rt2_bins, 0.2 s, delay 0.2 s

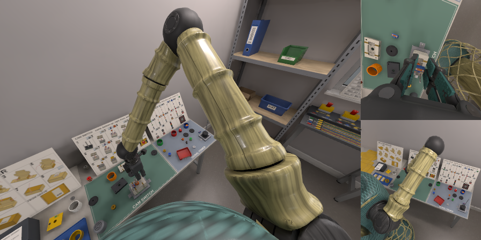R 498 76 160, -1 0 -100, -93 -36 1, 23. Base. Camera 129 -30 838, 70 -27 -66, -36 -93 0

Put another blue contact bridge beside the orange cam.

0 128 128 127 128 128 128 223 128 128 128
